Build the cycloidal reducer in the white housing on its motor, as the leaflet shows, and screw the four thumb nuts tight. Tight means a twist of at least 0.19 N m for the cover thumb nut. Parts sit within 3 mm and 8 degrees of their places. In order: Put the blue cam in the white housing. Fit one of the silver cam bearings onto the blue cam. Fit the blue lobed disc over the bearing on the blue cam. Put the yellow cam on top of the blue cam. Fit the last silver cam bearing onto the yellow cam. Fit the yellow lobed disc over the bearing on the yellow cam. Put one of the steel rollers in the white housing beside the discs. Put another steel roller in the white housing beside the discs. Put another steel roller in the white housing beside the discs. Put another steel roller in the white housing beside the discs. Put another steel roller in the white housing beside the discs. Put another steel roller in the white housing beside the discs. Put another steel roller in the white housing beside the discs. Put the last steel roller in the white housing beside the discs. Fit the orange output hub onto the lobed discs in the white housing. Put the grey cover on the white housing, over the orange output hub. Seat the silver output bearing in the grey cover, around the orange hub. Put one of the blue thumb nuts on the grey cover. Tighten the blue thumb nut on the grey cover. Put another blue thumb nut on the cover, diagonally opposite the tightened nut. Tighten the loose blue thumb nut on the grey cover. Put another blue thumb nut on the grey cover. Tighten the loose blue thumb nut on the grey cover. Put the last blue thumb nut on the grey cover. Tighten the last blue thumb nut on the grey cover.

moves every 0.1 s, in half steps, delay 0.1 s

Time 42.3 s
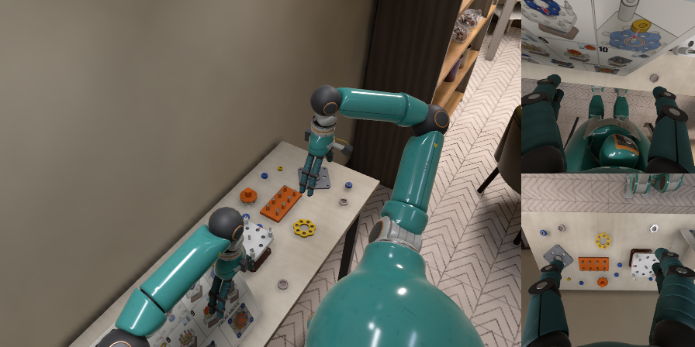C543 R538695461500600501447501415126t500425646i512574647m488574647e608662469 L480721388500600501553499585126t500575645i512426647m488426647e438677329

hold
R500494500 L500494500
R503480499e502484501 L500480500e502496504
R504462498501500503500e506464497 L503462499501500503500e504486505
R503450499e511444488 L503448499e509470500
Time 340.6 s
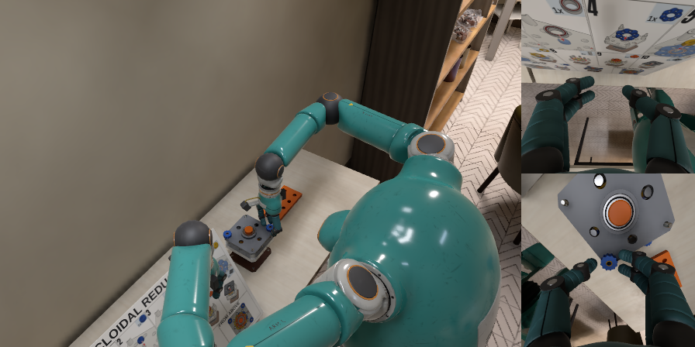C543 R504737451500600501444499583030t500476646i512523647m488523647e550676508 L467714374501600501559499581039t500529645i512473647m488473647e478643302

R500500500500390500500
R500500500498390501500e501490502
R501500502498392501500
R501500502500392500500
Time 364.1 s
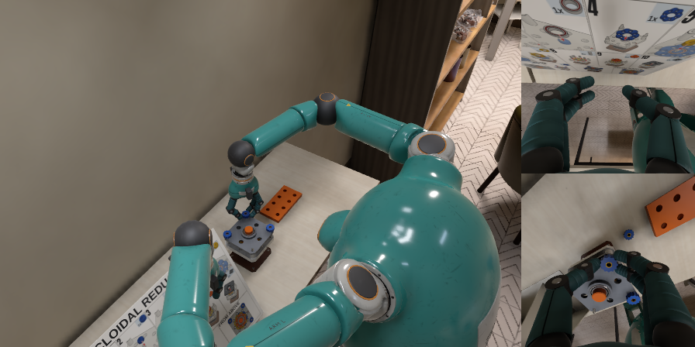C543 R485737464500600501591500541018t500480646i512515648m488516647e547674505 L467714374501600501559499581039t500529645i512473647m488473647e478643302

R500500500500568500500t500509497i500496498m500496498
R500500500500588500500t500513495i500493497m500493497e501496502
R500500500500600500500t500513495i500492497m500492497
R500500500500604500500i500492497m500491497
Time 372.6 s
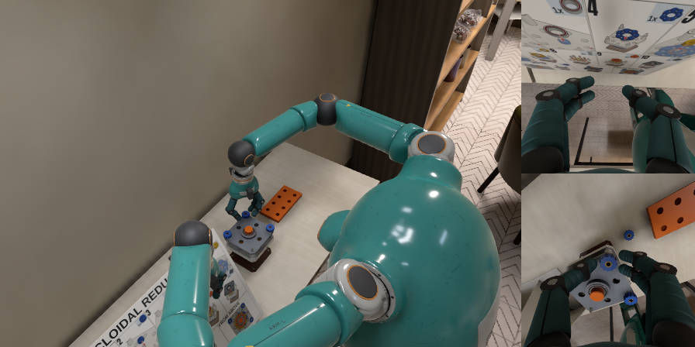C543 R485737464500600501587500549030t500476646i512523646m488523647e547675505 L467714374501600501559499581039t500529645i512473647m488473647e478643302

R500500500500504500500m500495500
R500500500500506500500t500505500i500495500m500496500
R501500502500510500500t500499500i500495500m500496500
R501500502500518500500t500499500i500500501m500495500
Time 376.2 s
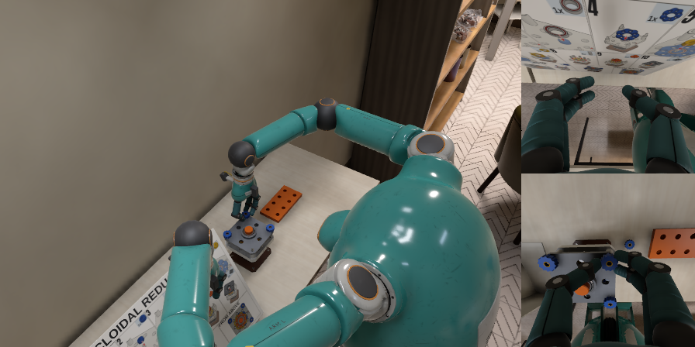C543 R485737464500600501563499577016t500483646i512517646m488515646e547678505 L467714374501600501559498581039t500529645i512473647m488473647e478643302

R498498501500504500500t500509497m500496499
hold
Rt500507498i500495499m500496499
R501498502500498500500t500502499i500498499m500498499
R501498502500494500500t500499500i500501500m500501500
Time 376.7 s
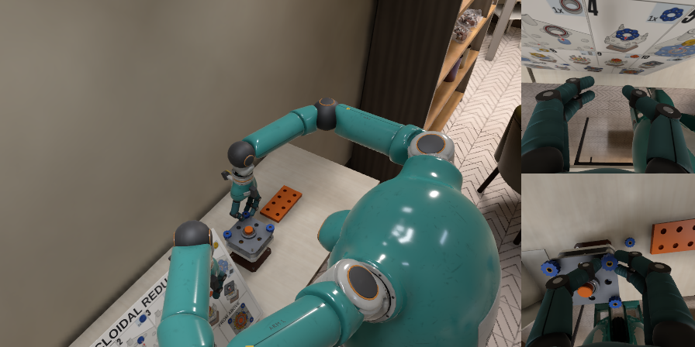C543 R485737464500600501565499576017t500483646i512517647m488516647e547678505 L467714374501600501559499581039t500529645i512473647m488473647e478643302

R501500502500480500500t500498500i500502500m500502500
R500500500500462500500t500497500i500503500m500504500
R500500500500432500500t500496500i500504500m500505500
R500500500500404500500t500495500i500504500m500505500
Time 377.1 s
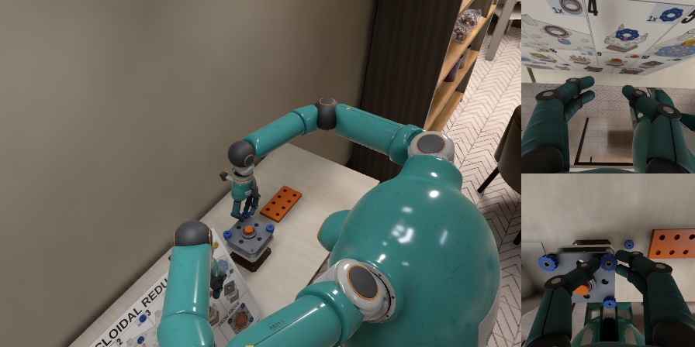C543 R485737464500600501547499588022t500480646i512519647m488519647e548678505 L467714374501600501559499581039t500529645i512473647m488473647e478643302

R502500499500394500500t500497500e499492503
R502500499501392502500
R500500500500390500500
R500498500500390500500
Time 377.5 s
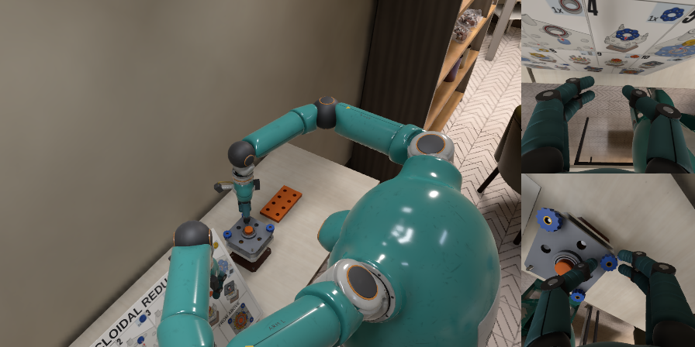C543 R486737464499600501469499595029t500476646i512523647m488523647e547677505 L467714374501600501559499581039t500529645i512473647m488473647e478644302

R500500500500392500500e501492502
R501500502500392500500
R501500502500390500500
R500500500498390501500
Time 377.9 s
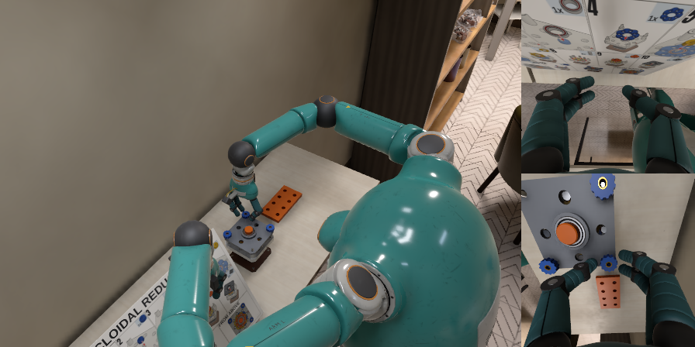C543 R486737464500600501410499543029t500476646i512523647m488523647e547676505 L467714374501600501559499581039t500529645i512473647m488473647e478644302

R500500500498392501500e503494501
R499500503500392500500
R498498501501390502500
R502502499500390500500
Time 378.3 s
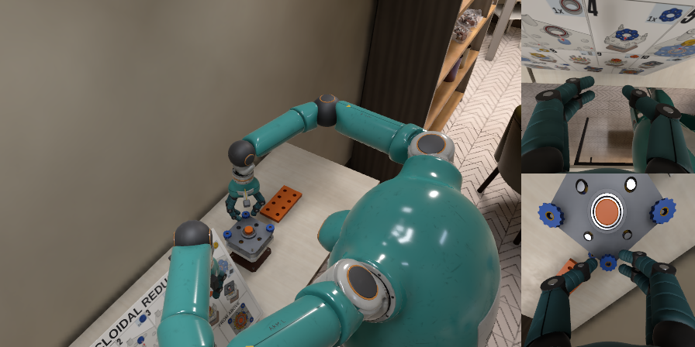C543 R485737464500600501407500463029t500476646i512523647m488523647e548676505 L467714374501600501559499581039t500529645i512473647m488473647e478643302

R500500500500392500500e500494500
R498500501500392500500
R498500501501390502500
R500502500500390500500
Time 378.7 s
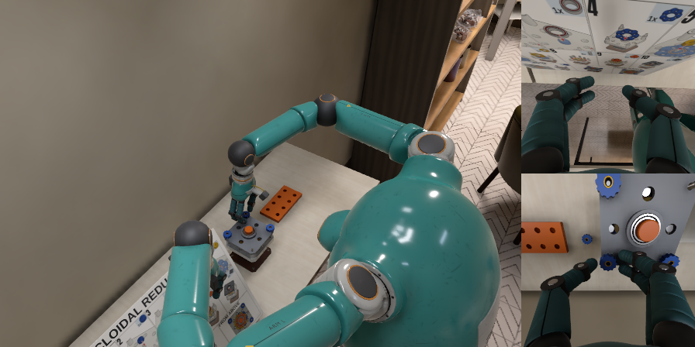C543 R485737464500600501464501407029t500476646i512523647m488523647e547675505 L467714374501600501559499581039t500529645i512473647m488473647e478643302

R500500500500390500500e500494500
R499500498500392500500
R500498500500392500500
R500500500500390500500
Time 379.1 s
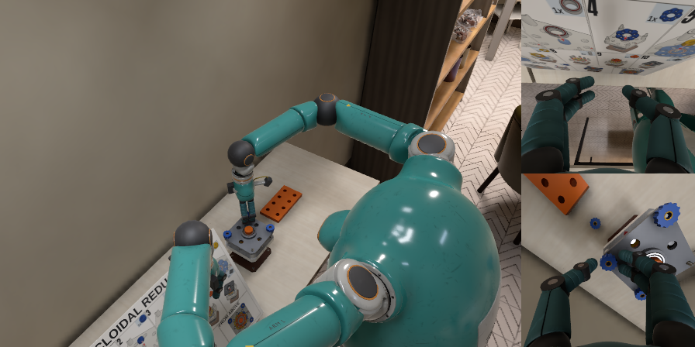C543 R485737464500600501544501410029t500476646i512523647m488523647e547675505 L467714374501600501559499581039t500529645i512473647m488473647e478643302

R500500500501390502500e501494502
R499500498498392501500
R499498498500392500500
R499500498501390502500
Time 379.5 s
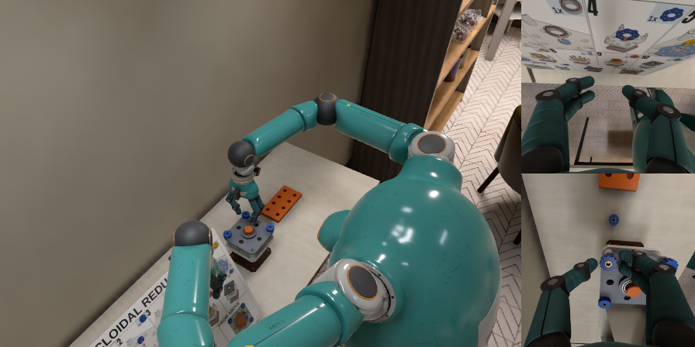C543 R485737464500600501592501461029t500476646i512523647m488523647e547674505 L467714374501600501559499581039t500529645i512473647m488473647e478643302

R500500500501390502500e500494500
R500500500500398500500
R500498500500436500500
hold
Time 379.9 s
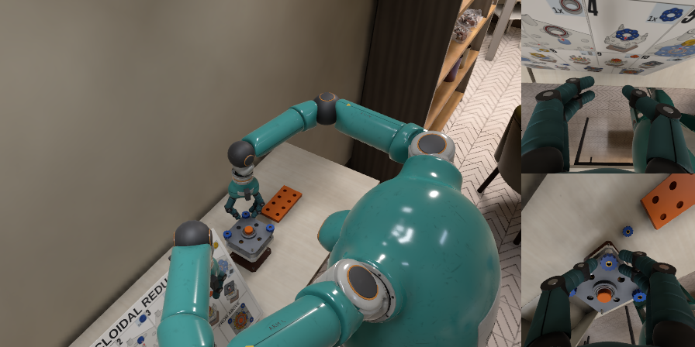C543 R485737464500600501589500545029t500476646i512523647m488523647e547674505 L467714374501600501559499581039t500529645i512473647m488473647e478643302

R500500500
R500500500500500500500
hold
Rt500505500i500495500m500496500
R500502500500502500500t500506500i500494500m500495500
Rt500506500m500495500
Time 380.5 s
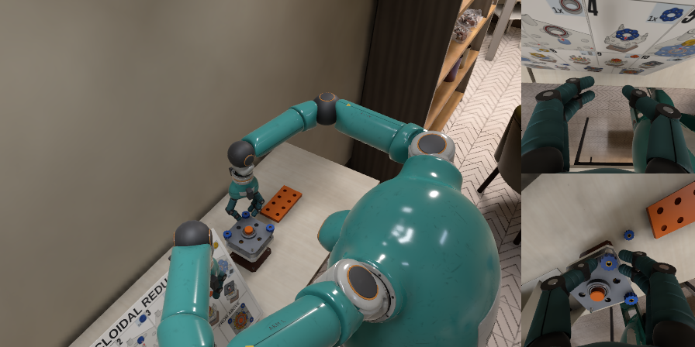C543 R485737464500600501587500549028t500477646i512522647m488522647e547674505 L467714374501600501559499581039t500529645i512473647m488473647e478643302

R500502500500504500500t500506500i500494500m500495500
R500500500500506500500t500501500i500494500m500495500
R502500499500510500500t500500499i500499499m500495500
R502500499500518500500t500505498i500497498m500499499
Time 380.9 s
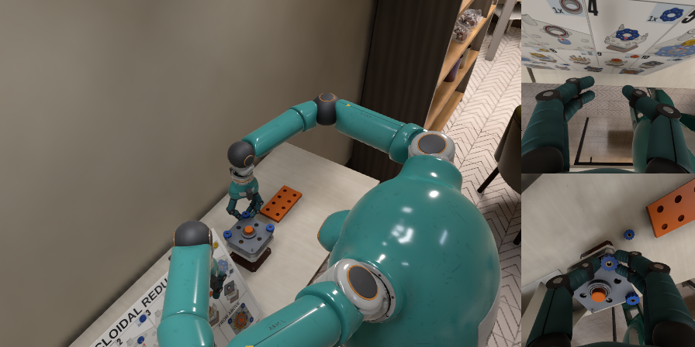C543 R485737464500600501589500546018t500482647i512517647m488517647e547674505 L467714374501600501559499581039t500529645i512473647m488473647e478643302

R500500500500542500500t500510497i500495498m500497499
R500500500500568500500t500514495i500492497m500495497
R500500500499588498500t500514495i500491497m500493497e501498502
R503500501499600498500m500492497
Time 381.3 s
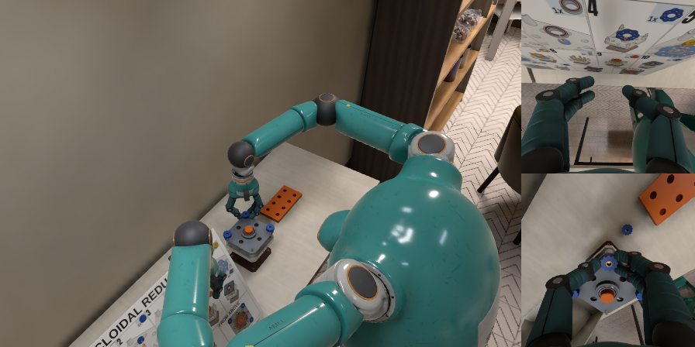C543 R485737464499600501600500508016t500483646i512516647m488516646e547674505 L467714374501600501559499581039t500529645i512473647m488473647e478643302

R503498501500604500500m500493498
R503498501500604500500
R502500499500604500500
R502500499499606498500e500496500
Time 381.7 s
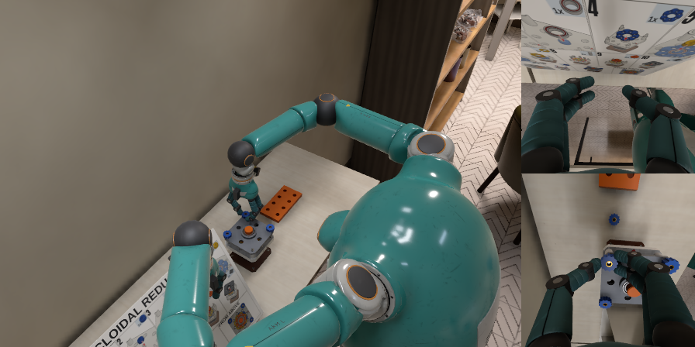C543 R485737464499600501577501436016t500483646i512516647m488515646e547675505 L467714374501600501559499581039t500529645i512473647m488473647e478643302

R503498498499606498500
R503498498499604498500
R503500498500604500500
R502498496500604500500
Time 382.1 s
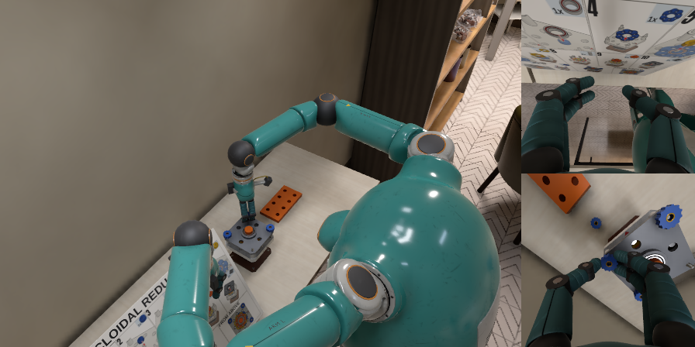C543 R485737465500600501508501400016t500483646i512516647m488515646e548675505 L467714374501600501559499581039t500529645i512473647m488473647e478643302

R502498496499604498500
R501500497499606498500e500498500
R501498497500606500500
R502498496500604500500
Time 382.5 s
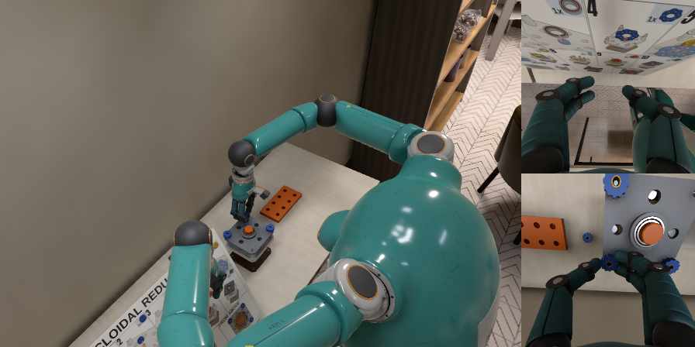C543 R486737465500600501435501424016t500483646i512516647m488515646e548675505 L467714374501600501559499581039t500529645i512473647m488473647e478643302

R500498496500604500500
R500498496500604500500
R498498497498606501500e500500500
R498498497498606501500
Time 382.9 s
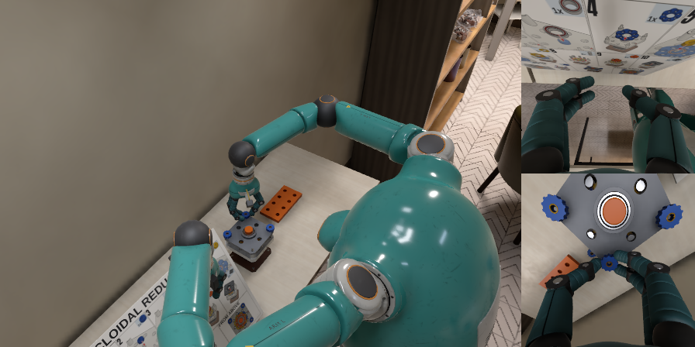C543 R486737464500600502400500492016t500483646i512516647m488516647e548676505 L467714374501600501559499581039t500529645i512473647m488473647e478643302

R498498497500604500500
R498498497500604500500
R497498499500606500500e499500498
R497498499500606500500
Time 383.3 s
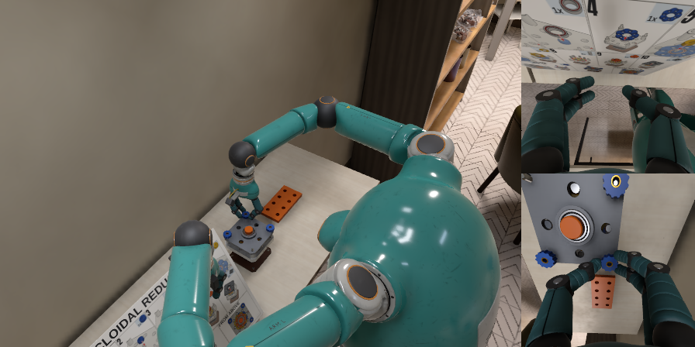C543 R486737464500600501424499565016t500483646i512516647m488516647e547677505 L467714374501600501559499581039t500529645i512473647m488473647e478643302

R497498499500604500500
R497498499498604501500
R498498501500606500500e500500500
R498498501500606500500
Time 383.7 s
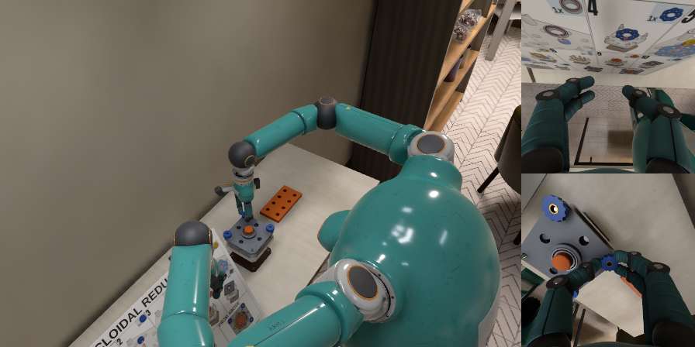C543 R486737464499600501493499600016t500483646i512516647m488516647e547678505 L467714374501600501559499581039t500529645i512473647m488473647e478643302

R498498501500604500500
R498498501500598500500
R500498500500562500500
R500498500500522500500
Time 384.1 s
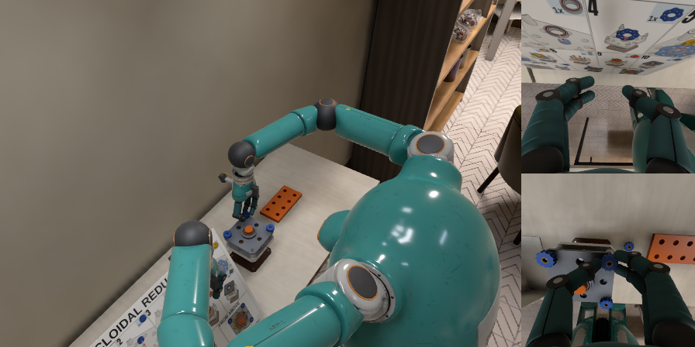C543 R485737464499600501562499579016t500483646i512516647m488516647e547679505 L467714374501600501559499581039t500529645i512473647m488473647e478643302

hold
hold
Rm500492496
hold
R501496502
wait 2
R501496502500498500500t500509497i500493498m500494498
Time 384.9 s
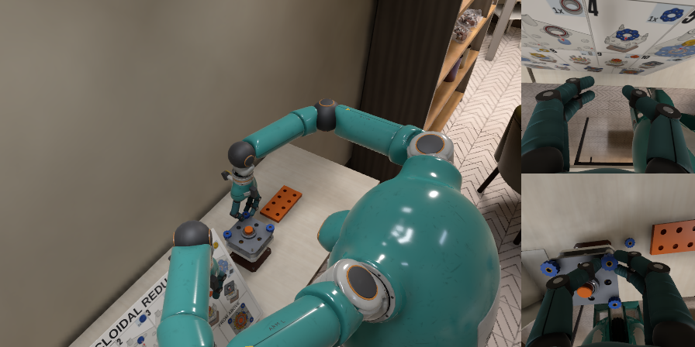C543 R485737464499600501564500577016t500483646i512516647m488516646e547679505 L467714374501600501559499581039t500529645i512473647m488473647e478643302

R501496502500494500500t500503499i500498499m500498499
R501496502500480500500t500499500i500501500m500501500e500490500
R501496502500464500500t500498500i500502500m500502500
R500498500500436500500t500497500i500503500m500504500
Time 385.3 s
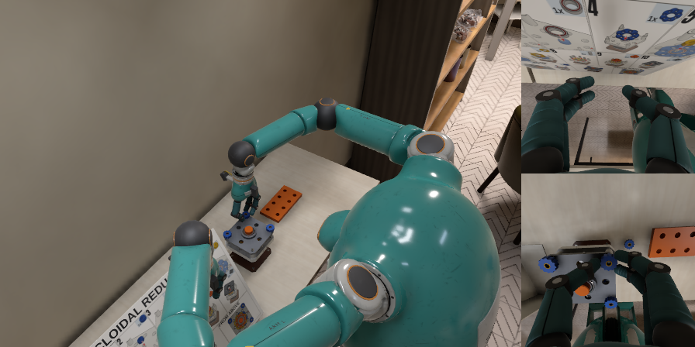C543 R485737464499600501556499583019t500481646i512517647m488516646e548679505 L467714374501600501559499581039t500529645i512473647m488473647e478643302

R502502499500412500500t500497499i500505500m500505500
R502502499500400500500t500495499i500505500m500506500
R502500499500398500500t500497499m500503500e499492503
R500500500500398500500
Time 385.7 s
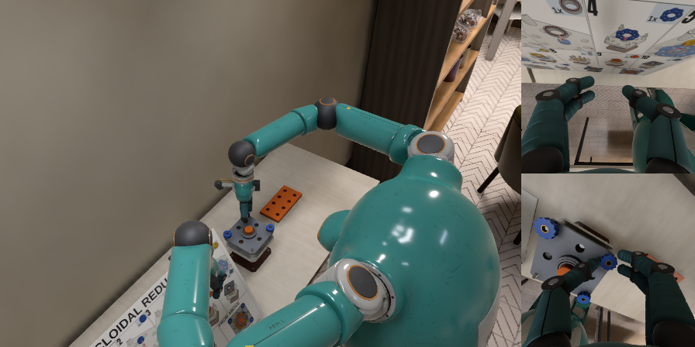C543 R486737464500600501484499599029t500476645i512522647m488522646e548677505 L467714374501600501559499581039t500529645i512473647m488473647e478643302

R501500502500400500500m500501501
R501500502500400500500
R500500500500398500500e503492501
R500500500500398500500
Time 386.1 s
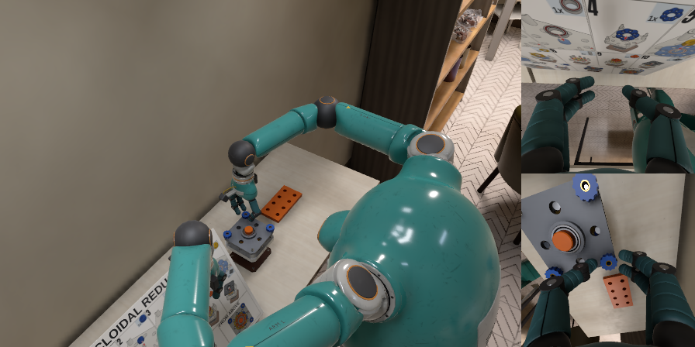C543 R486737464500600501420499560030t500476645i512523647m488523647e547677505 L467714374501600501559499581039t500529645i512473647m488473647e478643302

R500498500501398502500
R500502500498398501500
R498500501498400501500
R501500502500400500500e500492500
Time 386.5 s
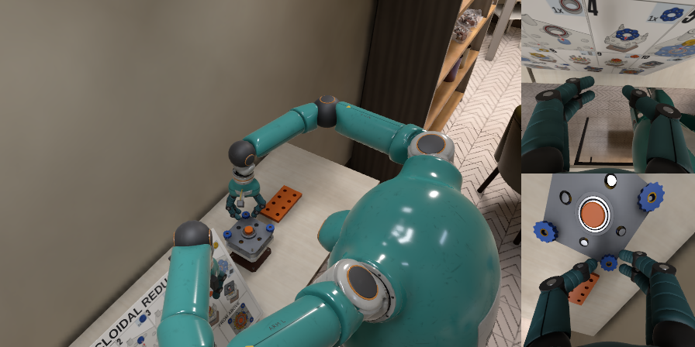C543 R486737464500600500401500488030t500476645i512523647m488523647e548677505 L467714374501600501559499581039t500529645i512473647m488473647e478643302

R501498502501398502500
R500498500501398502500
R500502500500398500500
R499500498500398500500
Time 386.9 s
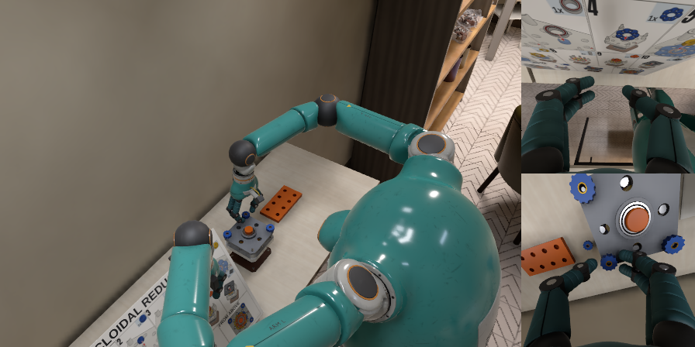C543 R486737464499600501437500423030t500476645i512523647m488523647e548676505 L467714374501600501559499581039t500529645i512473647m488473647e478643302

R498500501500398500500e497492499
R498500501500398500500
R500500500500400500500
R499500498501400502500
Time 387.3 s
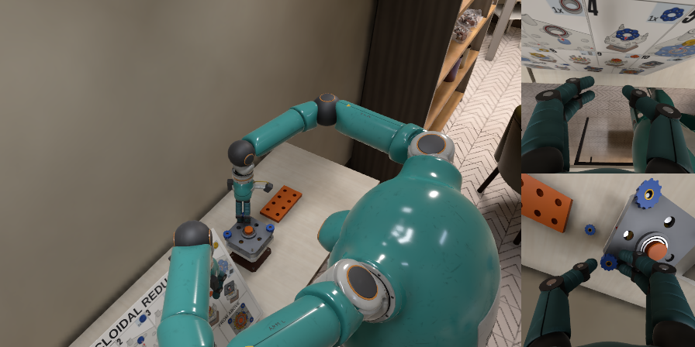C543 R485737464500600501508501400030t500476645i512523647m488523647e547675505 L467714374501600501559499581039t500529645i512473647m488473647e478643302

R500500500501406502500
R500500500500440500500
hold
hold
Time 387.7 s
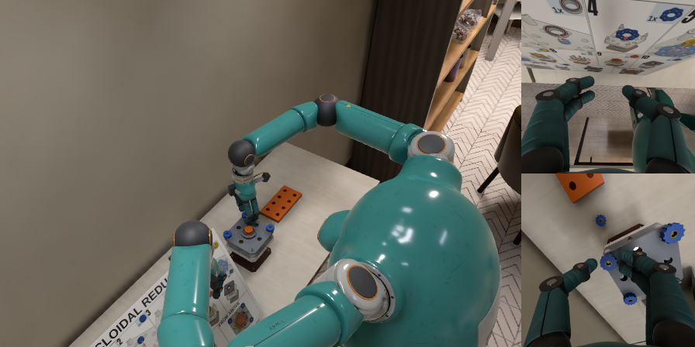C543 R485737464500600501551501414030t500476645i512523647m488523647e547675505 L467714374501600501559499581039t500529645i512473647m488473647e478643302

R500500500500500500500
hold
Rt500504501i500495500m500495500
R502500499500502500500i500494500m500494500
Rt500505500m500494500
R500502500500504500500t500506500i500494500m500494500
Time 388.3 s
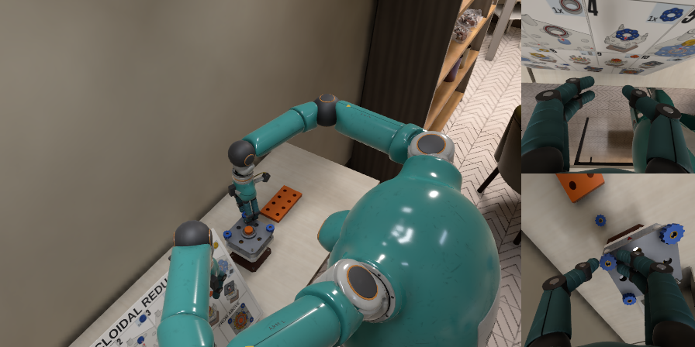C543 R486737464500600501550501414022t500479646i512518647m488518647e548675505 L467714374501600501559499581039t500529645i512473647m488473647e478643302

R500502500500506500500t500501500i500494500m500494500e500494500
R500500500500510500500i500494500m500494500
R500500500500518500500t500508497i500495498m500495498
R500500500500542500500t500522491i500486494m500486494
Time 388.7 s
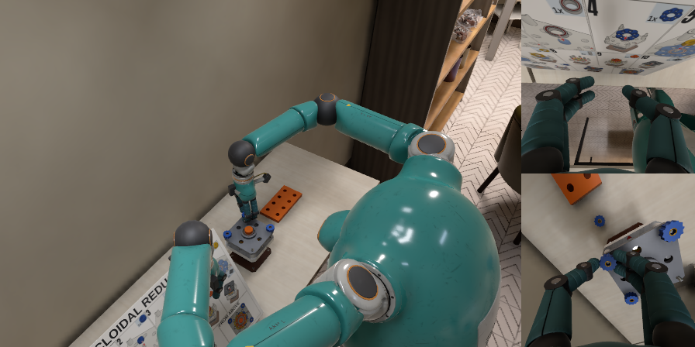C543 R486737464500600501543501410017t500480646i512514647m488515648e547675505 L467714374501600501559499581039t500529645i512473647m488473647e478643302

R500500500500568500500t500533482i500478488m500477488
R500500500500590500500t500535480i500475487m500474486
R502500499500602500500m500473486
R502498499500608500500e500496500
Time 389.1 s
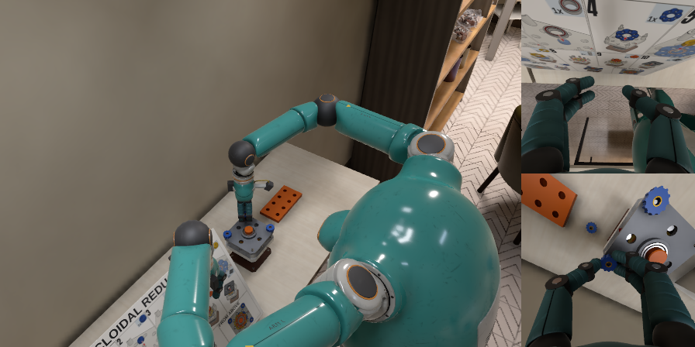C543 R486737464499600501481501402013t500483645i512513646m488514647e548676505 L467714374501600501559499581039t500529645i512473647m488473647e478643302

R500498500499608498500
R500498500499608498500
R502498499500610500500
R500498500500610500500
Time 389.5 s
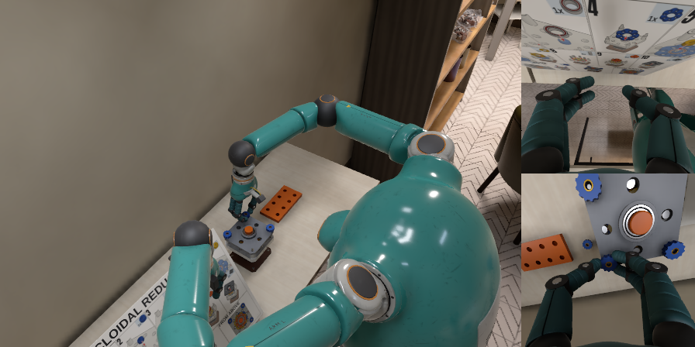C543 R486737464499600501415500447013t500483645i512513646m488514647e548676505 L467714374501600501559499581039t500529645i512473647m488473647e478643302

R500498500500604500500e499498498
R500498500500582500500
R500498500500560500500
R500498500499552498500
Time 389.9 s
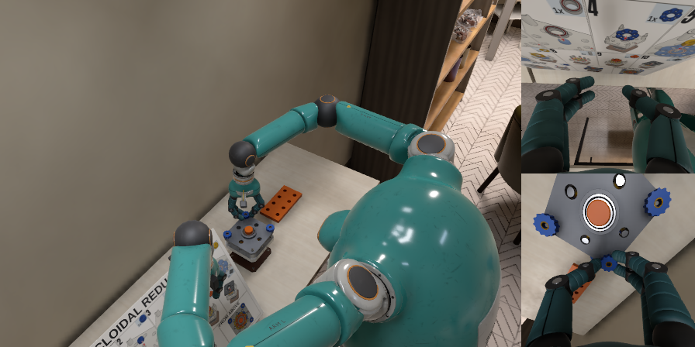C543 R486737464499600501400499507013t500483645i512513646m488514647e548677505 L467714374501600501559499581039t500529645i512473647m488473647e478643302

R500498500499548498500
R500498500500548500500
R500498500500548500500
R500498500500548500500
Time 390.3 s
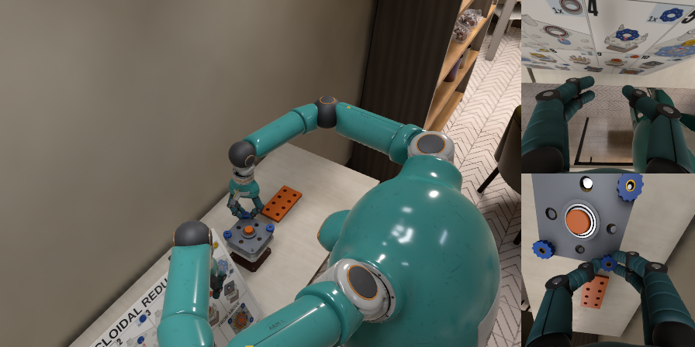C543 R486737464499600501409499542013t500483645i512513646m488514647e548677505 L467714374501600501559499581039t500529645i512473647m488473647e478643302

R500498500500548500500e498494501
R502498499500548500500
R500498500499548498500
R500498500499548498500
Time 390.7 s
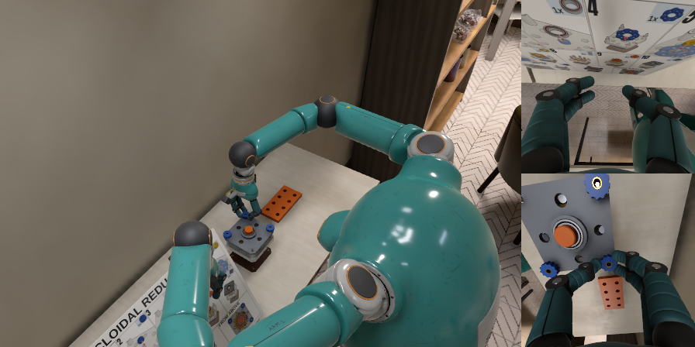C543 R486737464499600501430499571013t500483645i512513646m488514647e548677505 L467714374501600501559499581039t500529645i512473647m488473647e478644302

R500498500500548500500
R502498499500548500500
R502498499500546500500
R501498502499536498500
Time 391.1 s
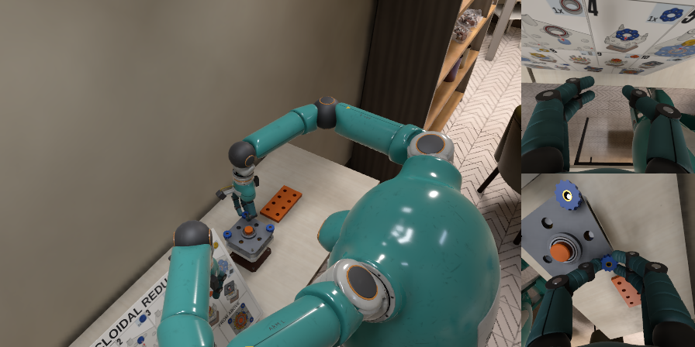C543 R486737464499600501455499589013t500483645i512513646m488514647e548678505 L467714374501600501559499581039t500529645i512473647m488473647e478644302

R501498502499524498500
R503498501500518500500
R503498501500518500500
R503498501500518500500
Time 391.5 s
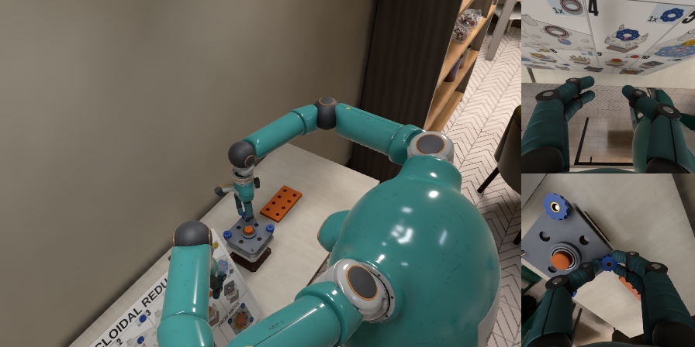C543 R485738464499600501473499596013t500483645i512513646m488514647e548678505 L467714374501600501559499581039t500529645i512473647m488473647e478643302

R502498499500516500500
R503498501500510500500
hold
R500500500500498500500
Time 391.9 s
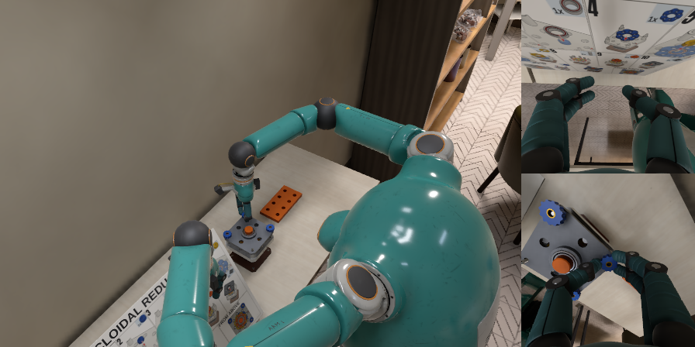C543 R485738464499600501479499598013t500483645i512513646m488514647e548678505 L467714374501600501559499581039t500529645i512473647m488473647e478643302

hold
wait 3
Rt500519491i500486494m500484493
Rt500502500i500498500m500498500
Rt500499500i500501500m500501500
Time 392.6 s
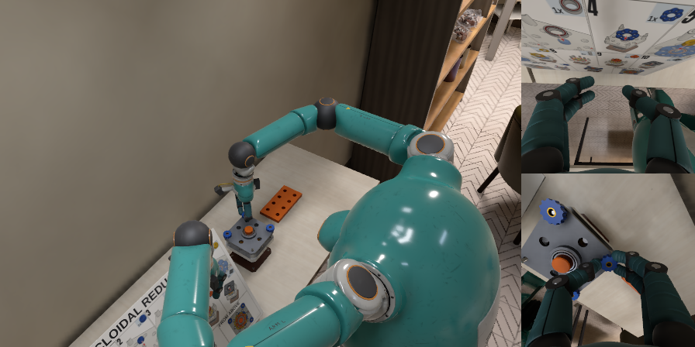C543 R485738464499600501477498597014t500483645i512513646m488515647e547678505 L467714374501600501559499581039t500529645i512473647m488473647e478643302

Rt500498500i500503500m500502500
Rt500497499i500504499m500503499
Rt500493500i500509500m500508500
Rt500491500i500511500m500510500
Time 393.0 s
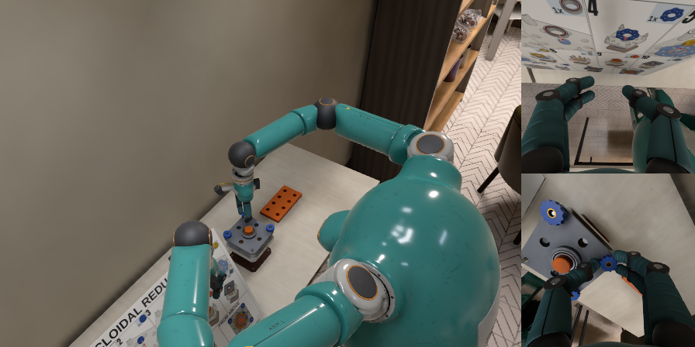C543 R485738464499600501478499598020t500480645i512517646m488518647e547678505 L467714374501600501559499581039t500529645i512473647m488473647e478644302

Rt500495500m500507500
Ri500504500m500503500
Rt500501500
Ri500499500m500499500
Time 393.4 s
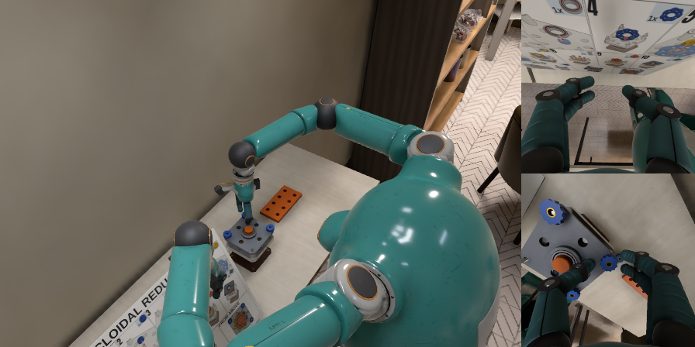C543 R485738464499600501478499598034t500474645i512525646m488525647e548678505 L467714374501600501559499581039t500529645i512473647m488473647e478643302

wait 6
R500502500
hold
hold
R504472502
R506446506500496500500
R509448511500478500500
R513468515502456499500
